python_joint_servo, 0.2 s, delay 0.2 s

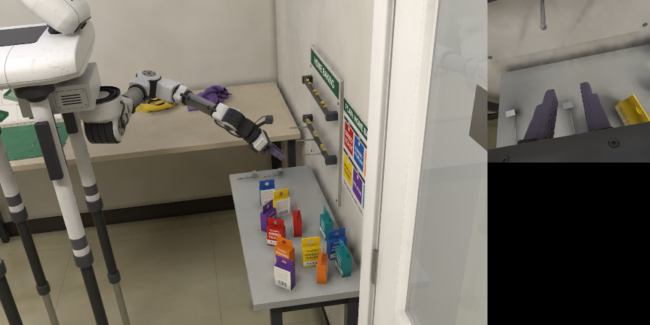R joints -75 91 105 116 -45 -47 118, 806 135 188, 70 0 -71, 1 -100 1, 30. Torso joints 678. Base. Camera 506 -1520 1093, 9 87 -48, 99 -14 -7
arm.servo_j([-1.313, 1.589, 1.826, 2.028, -0.786, -0.828, 2.061])
arm.gripper.move(0.030)
torso.move(0.678)
base.move(0.000, 0.000, 0.000)

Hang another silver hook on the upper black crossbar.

arm.servo_j([-1.496, 1.533, 1.952, 2.016, -0.683, -0.670, 2.133])
